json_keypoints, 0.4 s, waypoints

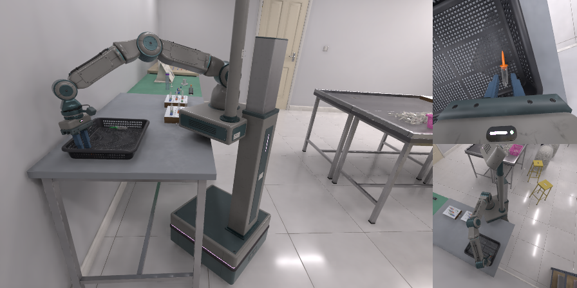R 288 611 29, -15 -8 -99, -45 89 0, 26. Base. Camera -587 969 465, 52 -74 -43, -80 -60 8
{"arm": {"points": [305.9, 619.7, 147.7, 298.3, 590.3, 29.4, 277.8, 631.0, 29.4]}, "base": [0.0, 0.0, 0.000]}

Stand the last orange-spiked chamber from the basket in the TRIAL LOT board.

{"arm": {"points": [306.5, 619.3, 135.8, 299.3, 590.1, 17.4, 278.5, 630.6, 17.4]}, "base": [0.0, 0.1, 0.000]}
